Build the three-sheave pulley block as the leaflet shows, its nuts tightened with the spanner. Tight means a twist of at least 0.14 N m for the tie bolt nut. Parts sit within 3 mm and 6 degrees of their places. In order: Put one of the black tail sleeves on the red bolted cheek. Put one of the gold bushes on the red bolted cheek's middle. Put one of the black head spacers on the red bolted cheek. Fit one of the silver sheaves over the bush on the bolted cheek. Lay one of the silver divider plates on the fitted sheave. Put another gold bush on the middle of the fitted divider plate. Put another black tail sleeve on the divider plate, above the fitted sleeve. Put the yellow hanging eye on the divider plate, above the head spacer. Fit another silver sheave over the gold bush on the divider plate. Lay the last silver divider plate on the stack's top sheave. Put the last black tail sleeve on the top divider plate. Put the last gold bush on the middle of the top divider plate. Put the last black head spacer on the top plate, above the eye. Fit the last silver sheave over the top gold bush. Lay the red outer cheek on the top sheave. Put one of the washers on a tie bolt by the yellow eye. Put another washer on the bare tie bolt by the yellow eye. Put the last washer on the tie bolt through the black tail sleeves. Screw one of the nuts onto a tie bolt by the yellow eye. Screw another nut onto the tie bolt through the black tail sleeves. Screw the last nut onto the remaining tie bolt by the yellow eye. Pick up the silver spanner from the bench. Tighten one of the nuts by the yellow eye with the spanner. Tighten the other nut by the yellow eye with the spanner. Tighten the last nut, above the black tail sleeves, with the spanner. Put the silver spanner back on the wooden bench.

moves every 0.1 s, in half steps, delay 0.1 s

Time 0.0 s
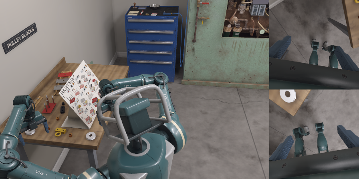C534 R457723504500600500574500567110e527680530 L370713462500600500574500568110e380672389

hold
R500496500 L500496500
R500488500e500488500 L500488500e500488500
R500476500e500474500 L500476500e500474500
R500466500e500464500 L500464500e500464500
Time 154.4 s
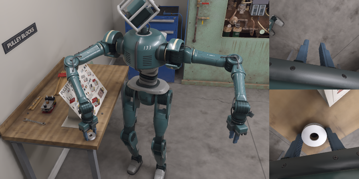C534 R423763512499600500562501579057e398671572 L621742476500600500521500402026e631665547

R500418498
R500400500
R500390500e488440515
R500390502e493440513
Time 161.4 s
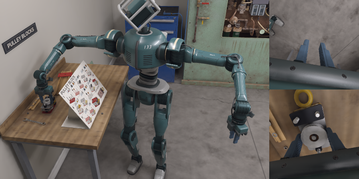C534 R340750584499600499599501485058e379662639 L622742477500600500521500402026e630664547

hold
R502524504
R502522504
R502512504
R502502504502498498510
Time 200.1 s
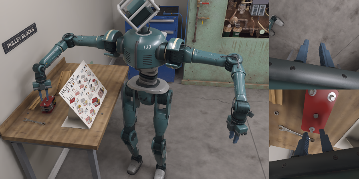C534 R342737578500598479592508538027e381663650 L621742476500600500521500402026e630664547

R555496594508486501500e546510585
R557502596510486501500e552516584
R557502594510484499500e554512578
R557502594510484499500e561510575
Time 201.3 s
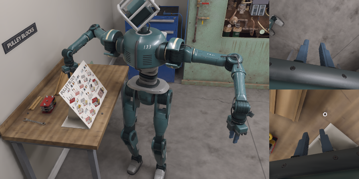C534 R377739637500600498575501566027e422664695 L621741476500600500521500402026e630664547

R517580530504496500500e492490497
R507566515e473490487
R502540504
R502516500
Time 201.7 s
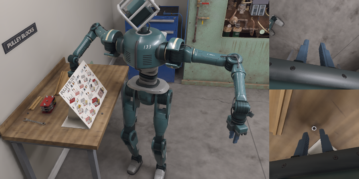C534 R381753645500600501572499569027e422663695 L621742476500600500521500402026e630664547

hold
R500500500
hold
R498510500
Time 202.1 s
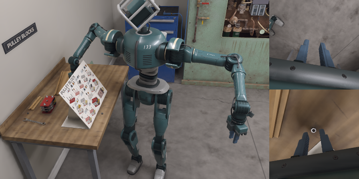C534 R381757645500600501572499569027e421663695 L621742476500600500521500402026e630664547

R500524498
R500532500
R500528500
R500518500
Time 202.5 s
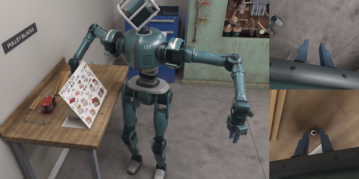C534 R381761645500600501572499569027e419664694 L621742476500600500521500402026e630664547

hold
hold
R500498500500500500482
hold
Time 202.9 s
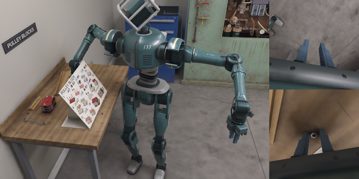C534 R381764645500600501572499569027e418664693 L621742476500600500521500402026e630664547

R500500500
hold
hold
hold
R500478498500498500500e513498507
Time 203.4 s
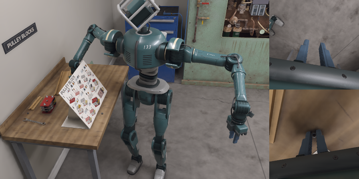C534 R381763645500600501572499569012e418664693 L621742476500600500521500402026e630664547

R496450496500496500500e521488512
R489426487500490500500e515478510
R481414474500480500500e502476500 Le502496500
R467422452500464500500e475484485
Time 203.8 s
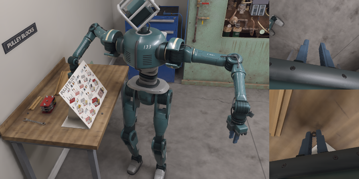C534 R380754644500600500570500572012e421662695 L621741476500600500521500402026e630664547

R453440433500450500500e447496468
R442462422500440500500e424502452
R438484417500436500500e419508444
R440496415500436500500e420510436
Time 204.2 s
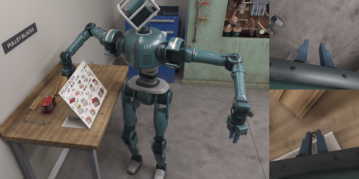C534 R371741631500600500542500591012e411660689 L621742476500600500521500402026e630663547

R438498415500436500500e425508428
R438500417500436500500e431506425
R438500417500436500500e437506423
R440500417500436502500
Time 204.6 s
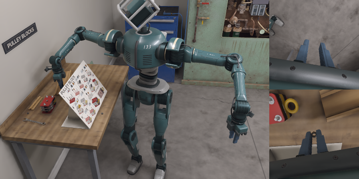C534 R358740613501600501495499600012e395662674 L621741476500600500521500402026e630663547

R444500422498440502500
R456500437498452500500
R468500457500466500500
R484500478500482502500
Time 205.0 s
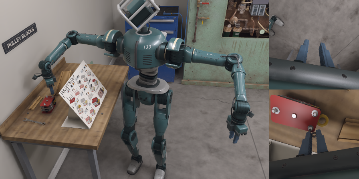C534 R347740598500600500458500591012e384663657 L621742476500600500521500402026e630664547

hold
hold
R500500502500500500500
hold
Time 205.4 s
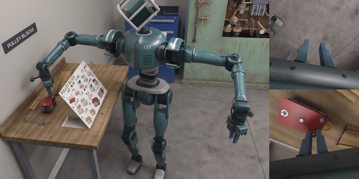C534 R344740594500600500447500585012e383663655 L621741476500600500521500402026e630664547

hold
R502500502
R504502504
R506504505
R508504503
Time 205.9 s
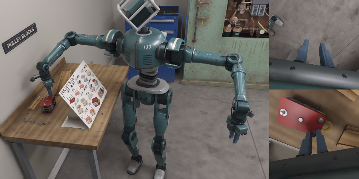C534 R345740595500600500447500585012e383663655 L621741476500600500521500402026e630664547

R508502503
R506502505
R504506504
R502510502
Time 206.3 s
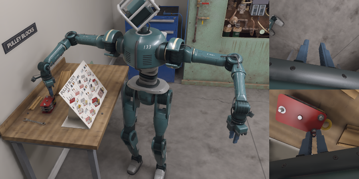C534 R346741595500600500447500585012e384663656 L621741476500600500521500402026e630664547

R500510500
R500508500
R500508500
R500510500
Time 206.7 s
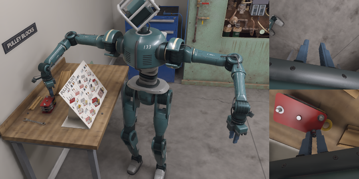C534 R346743596500600500447500585012e384663656 L621741476500600500521500402026e630664547

R500510500
R500508500
hold
hold
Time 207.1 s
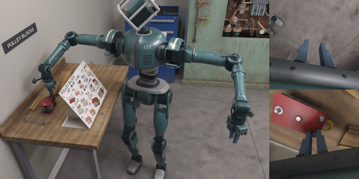C534 R346744596500600500447500585012e383663655 L621742476500600500521500402026e630664547

hold
R500504500500546500500
R500504500500592500500
R500504500500612500500
R500504500500614500500
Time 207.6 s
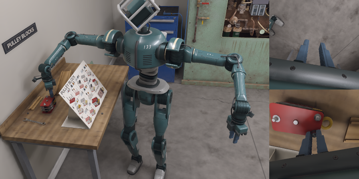C534 R346744596500600500467500594012e383663655 L621742476500600500521500402026e630664547

R500504500500614500500
R500504500500614500500
R500504500500614500500
R500504500500610500500
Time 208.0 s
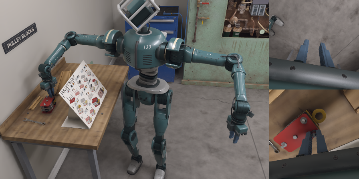C534 R346744596500600500547500588012e383663655 L621742476500600500521500402026e630664547

R500504500500584500500
R500504500500556500500
R500504500500540500500
R500504500500538500500
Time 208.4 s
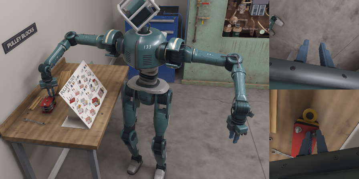C534 R346744596500600500594500535012e383663655 L621742476500600500521500402026e630664547

R498504500500538500500
R498504500500544500500
R498504500500570500500
R500504500500596500500
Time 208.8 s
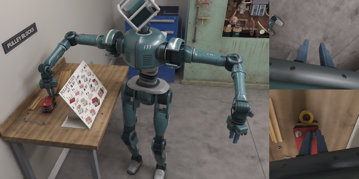C534 R346744596500600500600500506012e383663655 L621742476500600500521500402026e630664547

R498504500500610502500
R498504500500614502500
R498504500500614500500
R498504500500614500500
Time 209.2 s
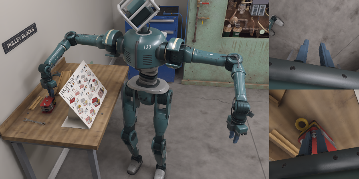C534 R346744596500600500577500437012e383663655 L621742476500600500521500402026e630664547

R498504500500616500500
R498504500500614500500
R498504500500614500500
R498504500500614502500
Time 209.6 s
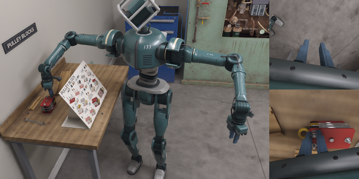C534 R346744596500600500505500400012e383663655 L621742476500600500521500402026e630664547

R498504500500616502500
R498504500500614500500
R498504500500614500500
R498504500500614500500
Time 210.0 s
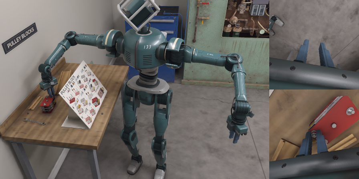C534 R346744596500600500430500429012e383663655 L621742476500600500521500402026e630664547

R498504500500614500500
R498504500500608500510
R500504500500568500507
R500504500500526500500
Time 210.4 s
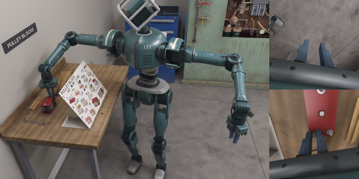C534 R346744596500600500400500494012e383663655 L621742476500600500521500402026e630664547

hold
R500500500500494500500
R500500500500456500500
R498500500500414500500
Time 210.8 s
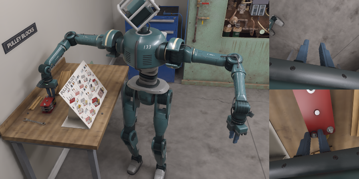C534 R346745596500600500401500514019e383663655 L621741476500600500521500402026e630664547

R500500500500394500500
R500500500500390500500
R500500500500390500500
R500500500500390500500
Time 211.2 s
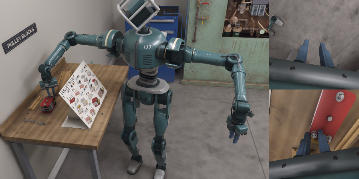C534 R346745596500600500416500445019e383663655 L621741476500600500521500402026e630664547

R500500500500390500500
R500500500500390500500
R500500500500392500500
R500500500500390500500
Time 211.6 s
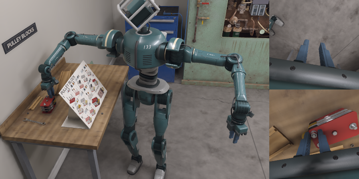C534 R346745596500600500481500402019e383663655 L621741476500600500521500402026e630664547

R500500500500390500500
R500500500500390500500
R500498500500390500500
R500498500500390500500
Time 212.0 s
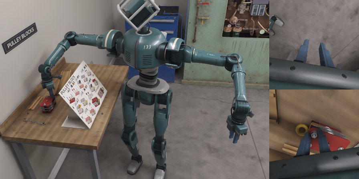C534 R346745596500600501549500413019e383663655 L621741476500600500521500402026e630664547

R500500500500392500500
R500500500500392500500
R500500500500390500500
R500500500500390500500
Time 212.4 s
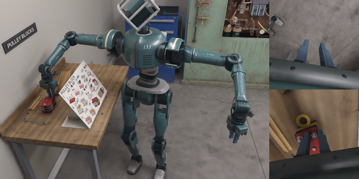C534 R346745596500600500597500475019e383663655 L621741476500600500521500402026e630664547

R500500500500392500500
R500500500500390500500
R500500500500390500500
R500500500500390500500
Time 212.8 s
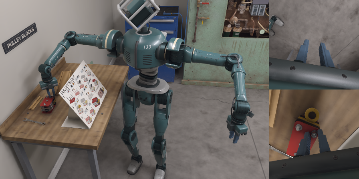C534 R346745596499600500579500561019e383662655 L621741476500600500521500402026e630664547

R500500500500392500500
R500500500500390500500
R500500500502390500500
R500500500502398500500
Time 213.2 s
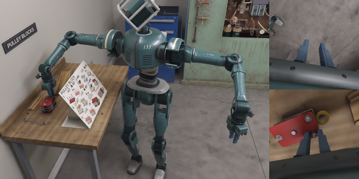C534 R346745596500600500511500599019e383662655 L621741476500600500521500402026e630664547

R500500500500436500500
R500500500500476500500
hold
R500500500
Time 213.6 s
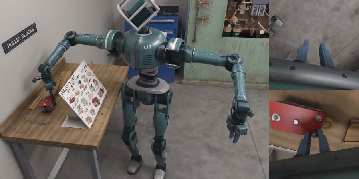C534 R346745596499600500463500593019e383662655 L621741476500600500521500402026e630664547

R500500500500500500490
hold
hold
hold
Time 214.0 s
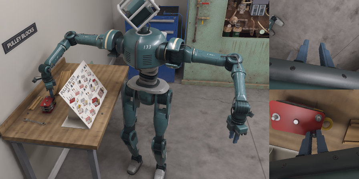C534 R346745596499600500462500593013e383662655 L621741476500600500521500402026e630664547

R500500500500508500500
R500500500500546500497
R500500500500586500497
R500500500500604500497
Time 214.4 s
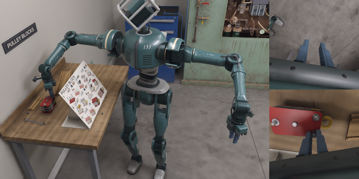C534 R346745596499600500476499597012e383662655 L621741476500600500521500402026e630664547

R500500500500608500505
R500500500500610500500
R500500500500610500500
R500500500500610500500
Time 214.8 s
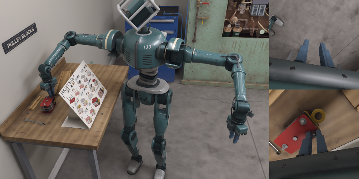C534 R346745596500600501560499580012e383662655 L621741476500600500521500402026e630664547

R500500500500610500500
R500500500500610500500
R500500500500610500500
R500500500500608500500
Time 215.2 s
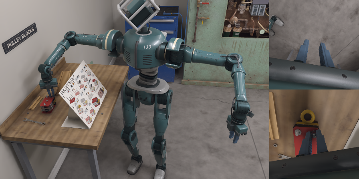C534 R346745596500600501599500513012e383662654 L621741476500600500521500402026e630664547

R500500500500610502500
R498500500500610502500
R498500500500608500500
R498500500500608500500
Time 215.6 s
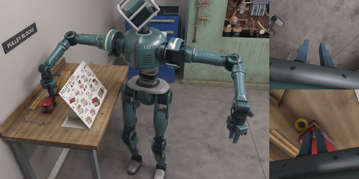C534 R346745596500600500584500445012e383662655 L621741476500600500521500402026e630664547

R498500500500610500500
R498500500500610500500
R498500500500610500500
R498500500500610500500
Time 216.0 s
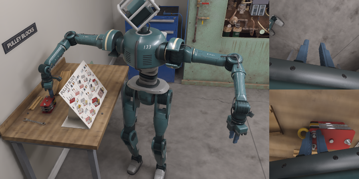C534 R346745596500600500509500400012e383662654 L621742476500600500521500402026e630664547

R498500500500610500500
R498500500500610500500
R498500500500608500500
R498500500502608500500
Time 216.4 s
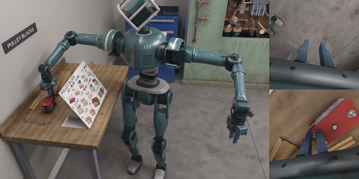C534 R346745596500600500434500425012e383662655 L621742476500600500521500402026e630664547

R498500500502610500500
R498500500500610500500
R498500500500604502510
R500500500500566502507
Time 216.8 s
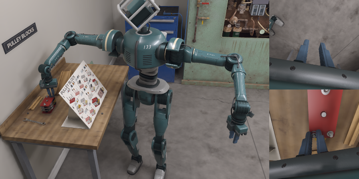C534 R346745596500600500400500494012e383662654 L621742476500600500521500402026e630664547

R500502500500524500500
hold
R500500500500492500500
R502500500500456500500
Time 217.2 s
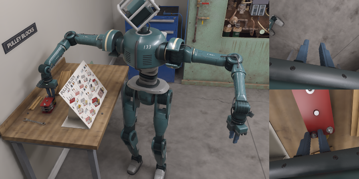C534 R346745596500600500401500514019e383662654 L621741476500600500521500402026e630664547

R500500500500414500500
R500500500500394500500
R500500500500392500500
R500500500500390500500
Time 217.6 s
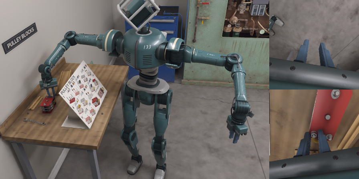C534 R346745596500600500411500454019e383662654 L621741476500600500521500402026e630664547

R500498500500390500500
R500500500500390500500
R500500500500390500500
R500500500500390500500
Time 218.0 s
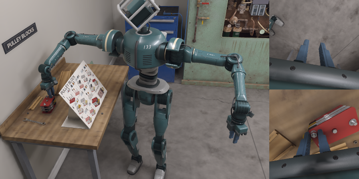C534 R346745596500600500462500407019e383662654 L621741476500600500521500402026e630664547

R500500500500392500500
R500500500500390500500
R500500500500390500500
R500500500500392500500
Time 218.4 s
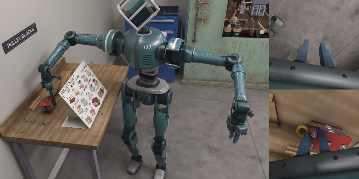C534 R346745596500600500550500413019e383662654 L621741476500600500521500402026e630664547

R500500500500390500500
R500500500500390500500
R500500500500390500500
R500498500500392500500
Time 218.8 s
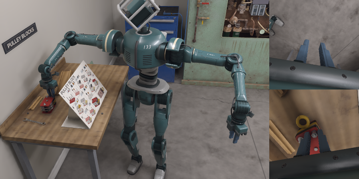C534 R346745596500600501597500476019e383662654 L621741476500600500521500402026e630664547

R500498500500392500500
R500500500500390500500
R500500500500390500500
R500500500500392500500
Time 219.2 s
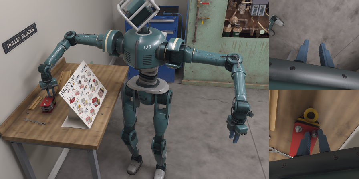C534 R346745596500600500585500553019e383662654 L621741476500600500521500402026e630664547

R500500500500390500500
R500500500500390500500
R500500500500390500500
R500500500500390500500
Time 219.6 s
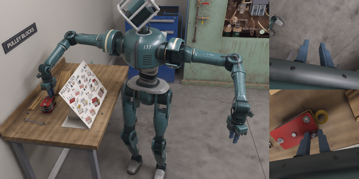C534 R346745596499600500531500595019e383662654 L621741476500600500521500402026e630664547

R500500500500398500500
R500500500500436500500
R500500500500476500500
hold
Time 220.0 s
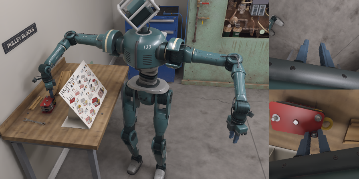C534 R346745596499600500464500593019e383662655 L621741476500600500521500402026e630664547

hold
R500500500500500500490
hold
hold
hold
